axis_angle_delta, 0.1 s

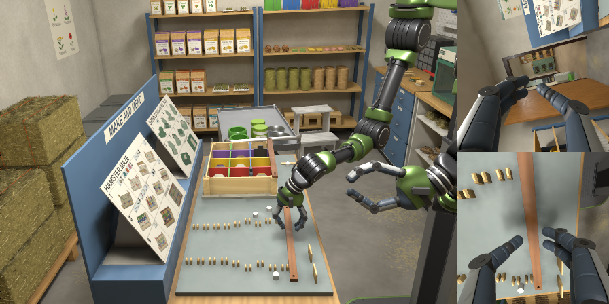R 539 98 937, -3 0 -100, -100 9 3, 31, tips 0 -25 145, 12 23 147, -12 23 147. L 478 510 1322, 99 -16 0, 5 33 -94, 12, tips 0 15 145, 12 -14 147, -12 -14 147. Base. Camera 723 1192 1710, 2 -91 -40, -100 0 -4

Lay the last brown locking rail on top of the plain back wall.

right position: 0.0 0.1 -0.6; rotation: 0.65 -0.75 -0.12 0.2; gripper: 3.1; thumb: 0.0 0.0 0.0; index: 0.0 0.0 0.0; middle: 0.0 0.0 0.0
left position: 0.0 0.0 0.0; rotation: 0.51 0.86 -0.06 0.1; gripper: 1.2; thumb: 0.0 -0.1 0.0; index: 0.0 0.0 0.0; middle: 0.0 0.0 0.0
base: 0.0 0.0 0.0
